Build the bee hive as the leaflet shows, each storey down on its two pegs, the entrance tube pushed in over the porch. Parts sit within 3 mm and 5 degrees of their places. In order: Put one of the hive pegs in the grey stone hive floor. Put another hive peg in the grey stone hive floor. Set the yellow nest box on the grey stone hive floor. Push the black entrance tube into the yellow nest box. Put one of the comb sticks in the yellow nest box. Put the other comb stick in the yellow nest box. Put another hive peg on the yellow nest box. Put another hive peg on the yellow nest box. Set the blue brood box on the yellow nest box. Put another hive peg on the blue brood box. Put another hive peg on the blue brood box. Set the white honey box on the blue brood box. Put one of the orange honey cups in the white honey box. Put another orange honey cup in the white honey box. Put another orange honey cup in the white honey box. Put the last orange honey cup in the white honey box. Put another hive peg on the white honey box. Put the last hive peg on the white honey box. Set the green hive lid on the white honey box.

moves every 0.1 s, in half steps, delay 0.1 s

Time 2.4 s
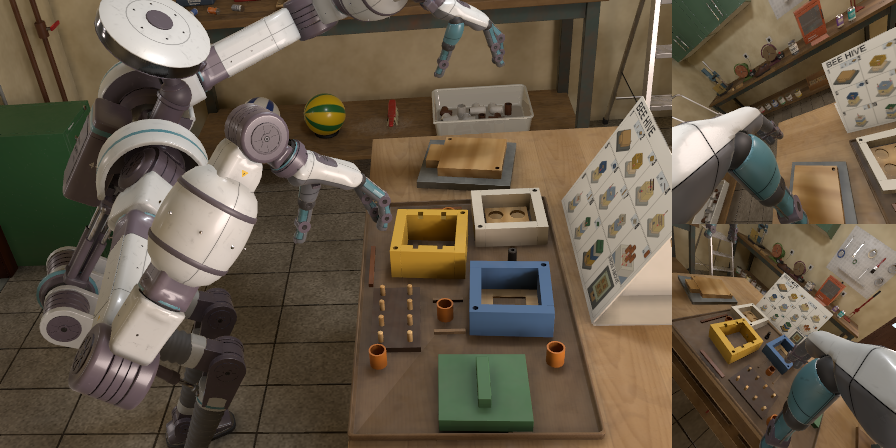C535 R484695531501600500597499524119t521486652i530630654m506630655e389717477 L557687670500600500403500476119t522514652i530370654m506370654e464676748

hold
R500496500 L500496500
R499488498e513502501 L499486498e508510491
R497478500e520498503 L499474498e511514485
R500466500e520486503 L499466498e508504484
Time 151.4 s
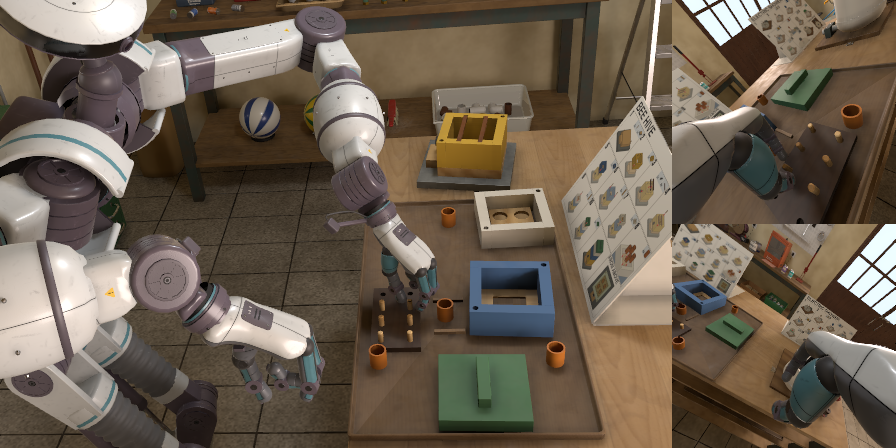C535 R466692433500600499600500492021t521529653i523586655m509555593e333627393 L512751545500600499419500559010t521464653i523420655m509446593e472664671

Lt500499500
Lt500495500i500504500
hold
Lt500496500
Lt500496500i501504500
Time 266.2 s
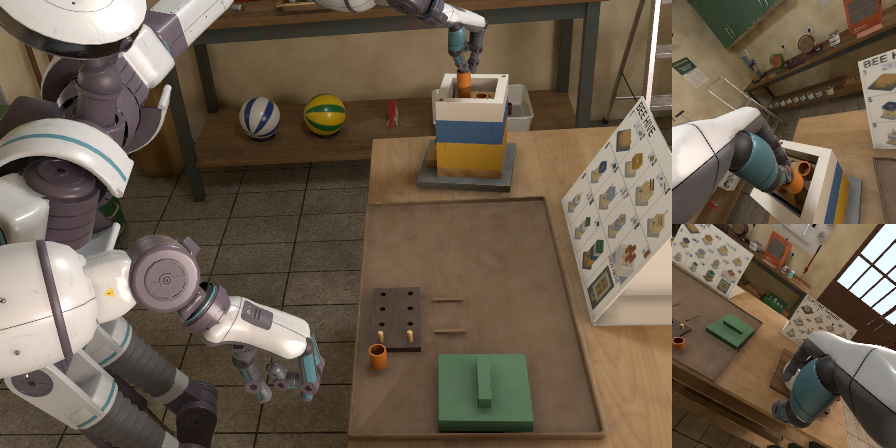C535 R466691433500600499600500492021t521529653i523586655m509555593e333627393 L557690674510599504415510448000t521454653i525437654m509444579e426633712

L501552504
L500538500
L499520498
Le503494498
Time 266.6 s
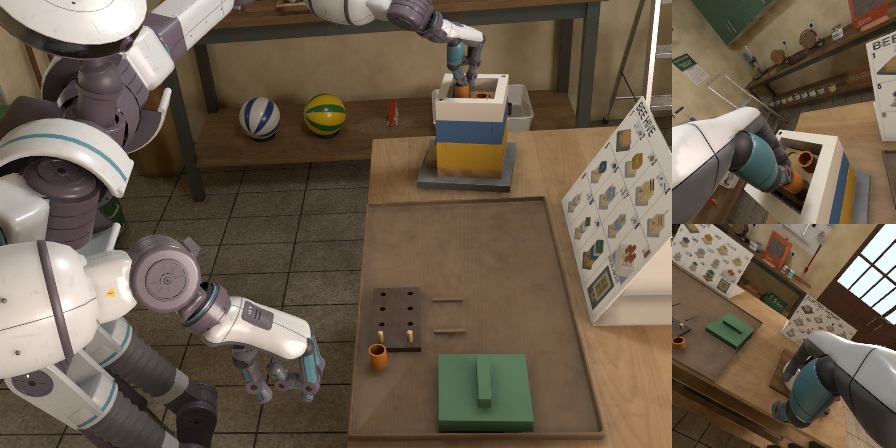C535 R466692433500600499600500492021t521529653i523586655m509555593e333627393 L557700675509599505416510447000t521454653i525437654m509444579e426636712

hold
hold
hold
Lt504487496i501503498
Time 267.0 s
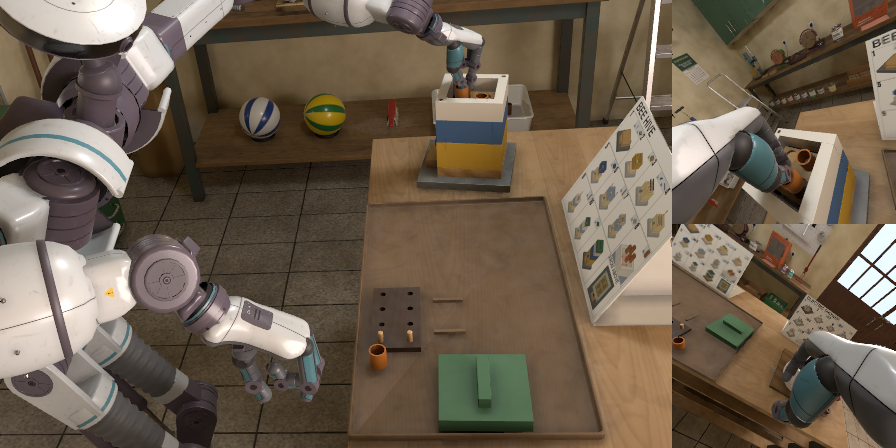C535 R466692433500600499600500492021t521529653i523586655m509555593e333627393 L557700675509599505416511447000t521454653i525437654m509444579e427635712

hold
hold
L500502500
L500506500498500501500
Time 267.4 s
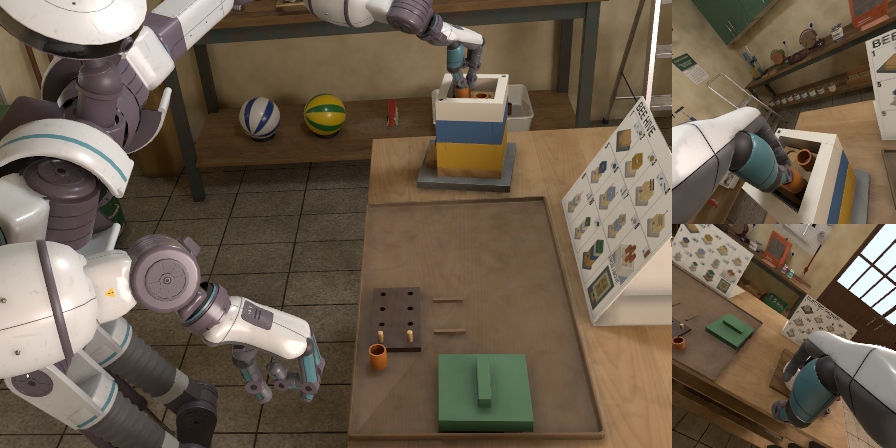C535 R466692433500600499600500492021t521529653i523586655m509555593e333627393 L557700675509599505416511447000t522454653i526437654m509444579e427635712

L499510498497498502500
L499510498498498504500
L500510497
L500510497500500503500
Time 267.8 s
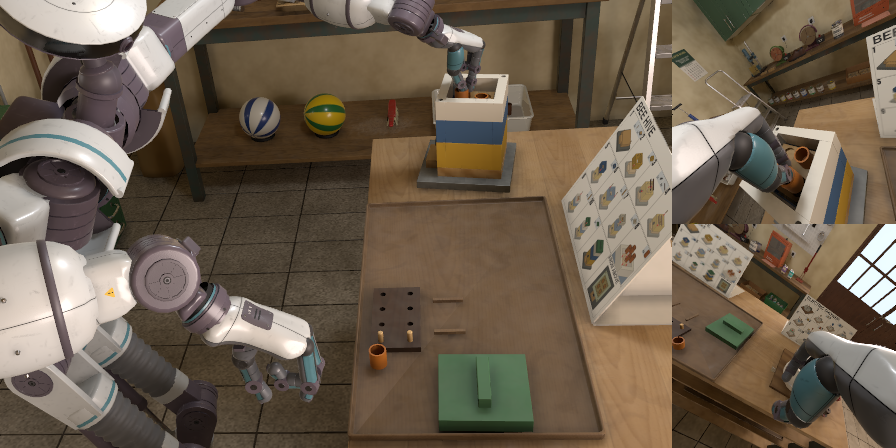C535 R466692433500600499600500492021t521529653i523586655m509555593e333627393 L557702674507600504416508446000t522454653i526437654m509444579e428636712

L500512500498500501500
L500512500
L498512501
L500510500
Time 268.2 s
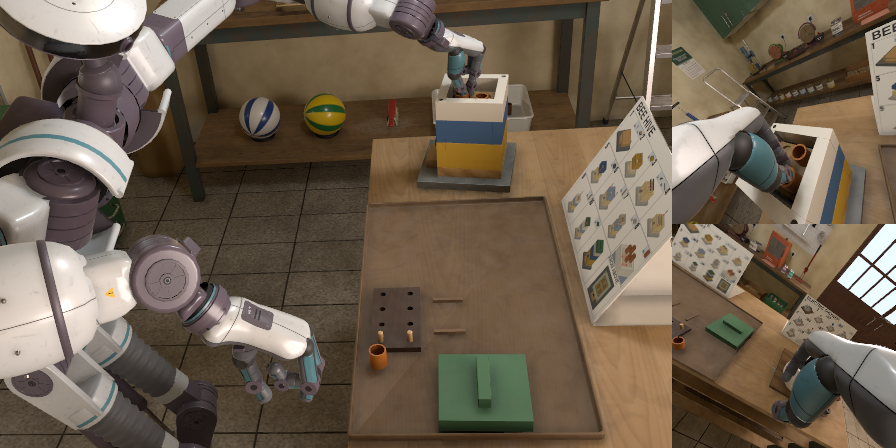C535 R466692433500600499600500492021t521529653i523586655m509555593e333627393 L557705674507600503416507446000t522454653i526437654m509444579e428637712

L500508500
hold
hold
Lt502490497i500502499
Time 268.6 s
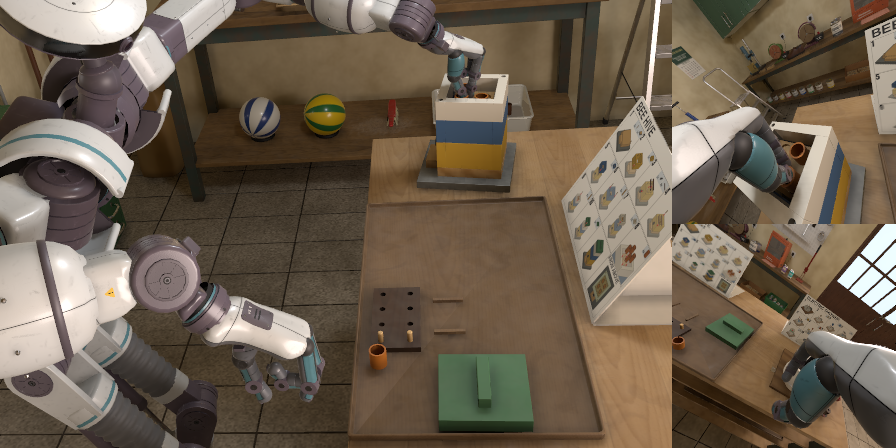C535 R466692433500600499600500492021t521529653i523586655m509555593e333627393 L557706674507600503416507446000t522454653i526437654m509444579e428637712

Lt501497499i500501500
Lt500501500i500499500
hold
Lt500501500i500499500
Li500497501
Lt501502500i499494502
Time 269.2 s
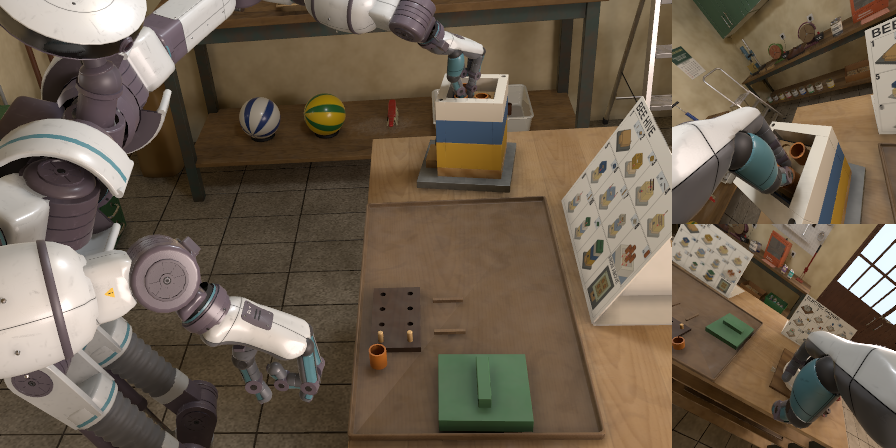C535 R466692433500600499600500492021t521529653i523586655m509555593e333627393 L557706674507600503416507446000t521457654i526438654m509444579e428637712

Lt500505499i498489501m500501504
Li498488500m500500507
Lt500503500i499493500m500500507
L500496500i500497500m500500505
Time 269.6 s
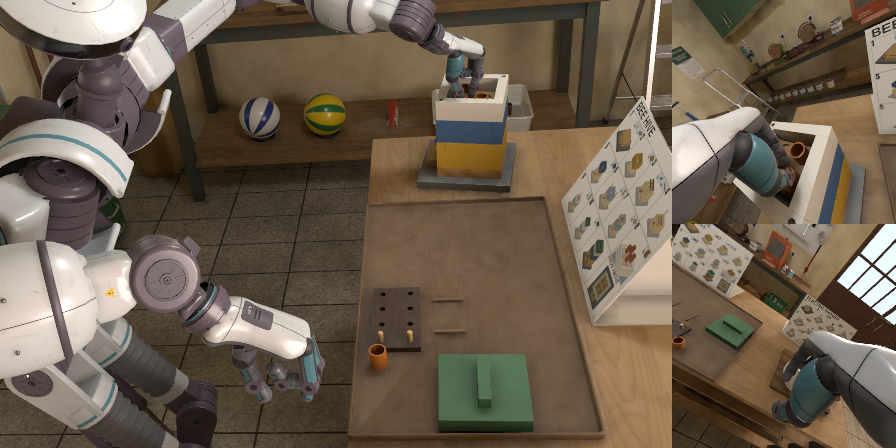C535 R466692433500600499600500492021t521529653i523586655m509555593e333627393 L557706674507600503416507446005t521461653i524427655m509445584e428637712

L501482502i500501500m500500503
L502464499t500497500m500501507
L497450485499502498500i500502500e494478499
L488448464500504500500t500495499i500505499m500501503
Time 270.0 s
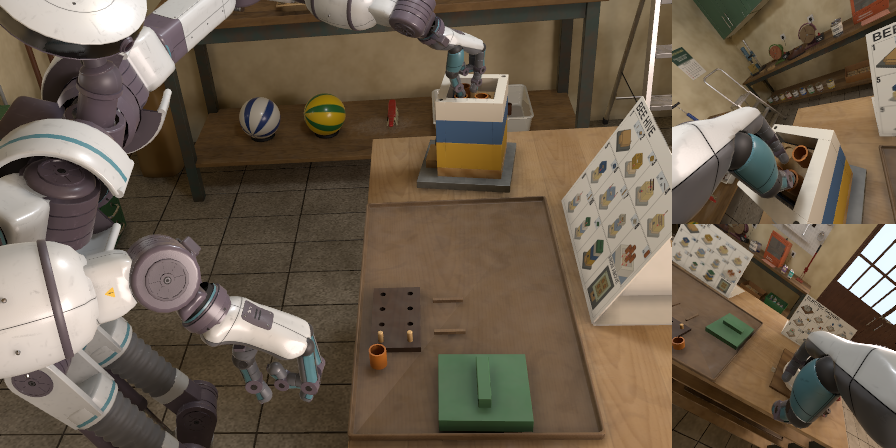C535 R466692433500600499600500492021t521529653i523586655m509555593e333627393 L557700674507600503416507446004t522461653i524427655m509446591e427635712

L474456435500506500500t500499500i500501500m500500501
L464474410500508500500i500500499
L462484401500510500500t500499500i500498500e512488493
L461494400500512500500t500498500e515484487
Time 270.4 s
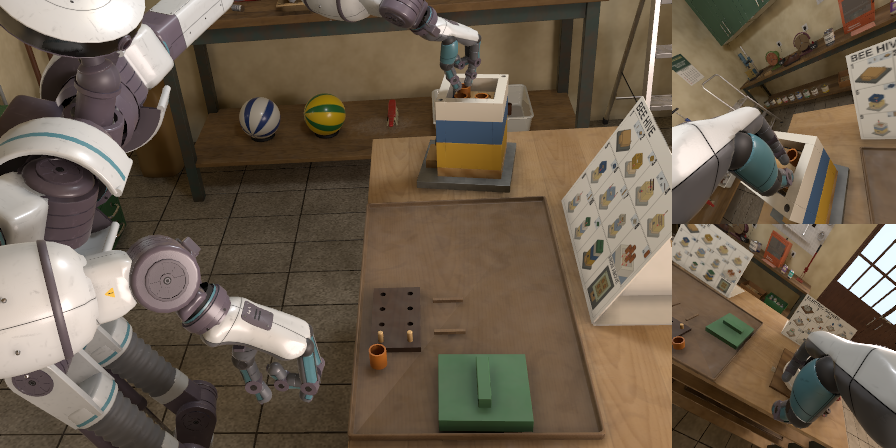C535 R466692433500600499600500492021t521529653i523586655m509555593e333627393 L551692659508600502413508451001t522459653i524429655m509446593e428632711

L460504398498512501500e518488487
L460510398498514501500e523488483
L460514398501516502500
L460514398500518500500
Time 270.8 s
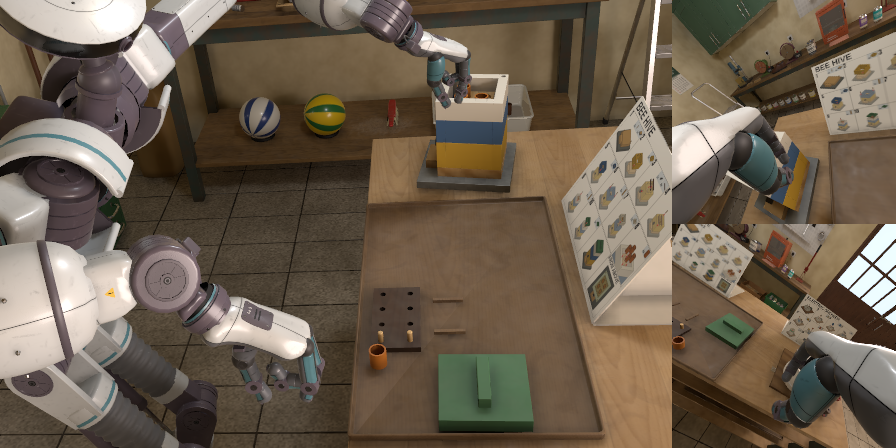C535 R466692433500600499600500492021t521529653i523586655m509555593e333627393 L542694636508600502409508460000t522457653i524428655m509446593e433629707

L459520401498518501500e529496482
L458524402498520501500e532494476
L459524401498522501500e535494477
L459526401498522501500e537500473
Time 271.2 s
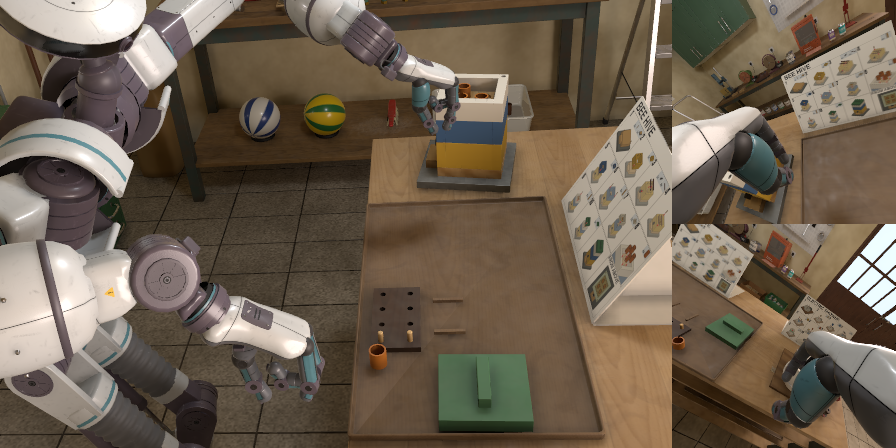C535 R466692433500600499600500492021t521529653i523586655m509555593e333627393 L533698614509600501404509473000t522456653i524428655m509446593e440628703

L461524402500522500500e540500470
L461528402500524500500e544502465
L461528402497524500500e542506466
L461530402497524500500e546508461
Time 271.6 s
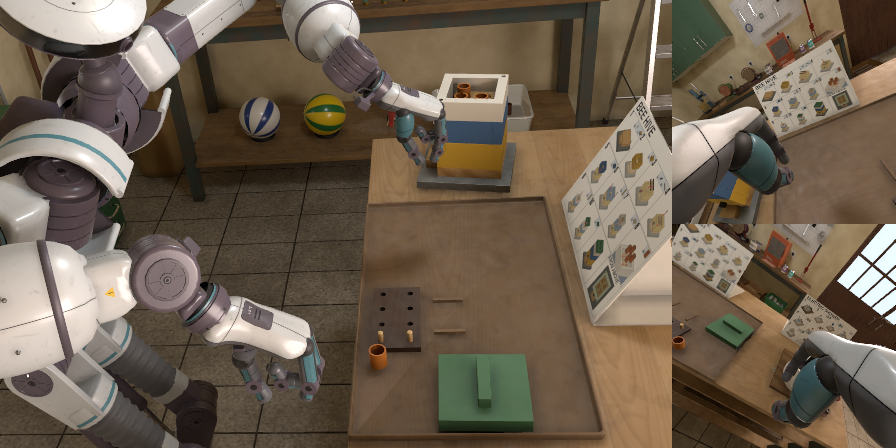C535 R466692433500600499600500492021t521529653i523586655m509555593e333627393 L524704593509600500401509490000t522456653i524428655m509446593e449629695

L462532404500524500500e552508452
L460532405500524500500e551506451
L462528404497522500500e550506446
L461534402497520500500e555514437
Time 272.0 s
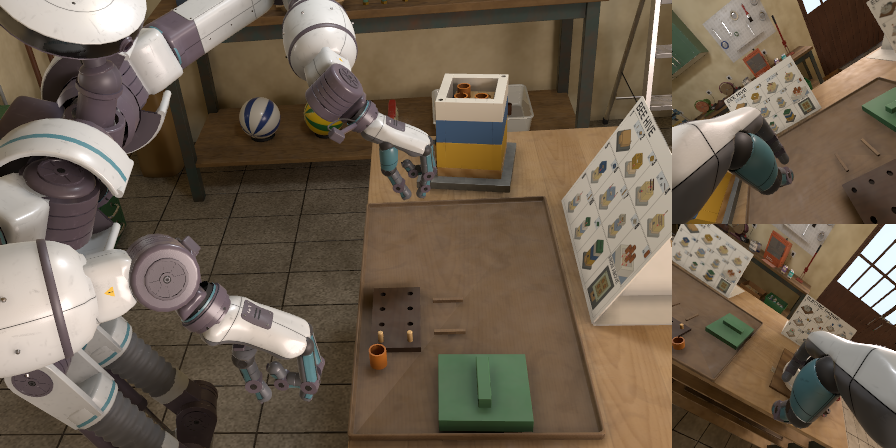C535 R466691433500600499600500492021t521529653i523586655m509555593e333627393 L515710572509600498401509508000t522456653i524428655m509446593e461630684

L461534402499520498500e556518434
L460536405500518500500e555520430
L462532404498516501500e553520424
L462538404498514501500e554526421
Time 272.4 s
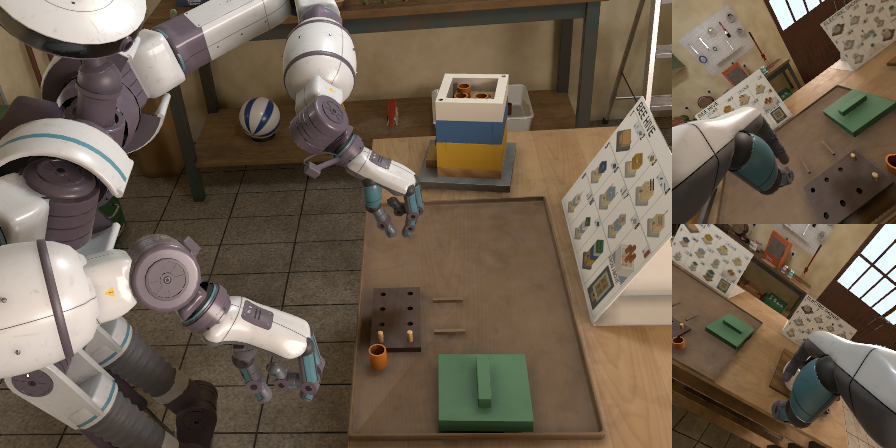C535 R466691433500600499600500492021t521529653i523586655m509555593e333627393 L507718550509600497403510522000t522456653i524428655m509446593e473633667

L463538406499514498500e551528413
L463536406499512498500e547528411
L460536405499510498500e543532406
L461542410500510500500e537536406
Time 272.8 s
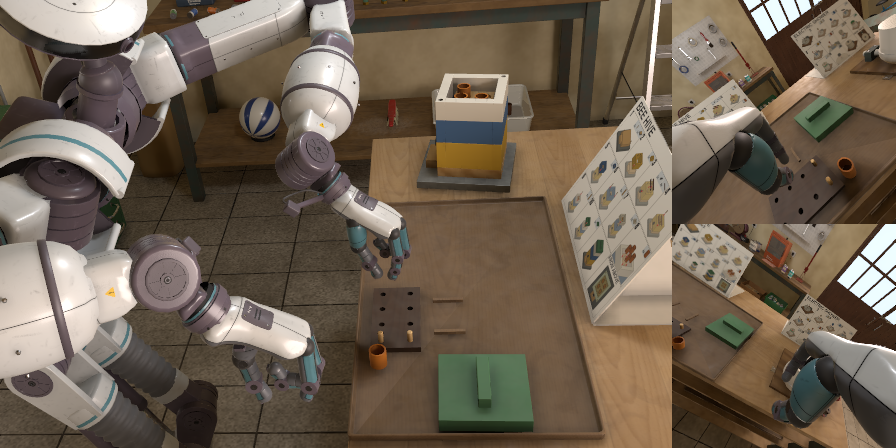C535 R466691433500600499600500492021t521529653i523586655m509555593e333627393 L498726529509600495405510531000t522456653i524428655m509446593e484640647

L468544422500508500500e530538419
L476542441498506501500e520536436
L488538467e511532465
L495532489499502498500e505526486
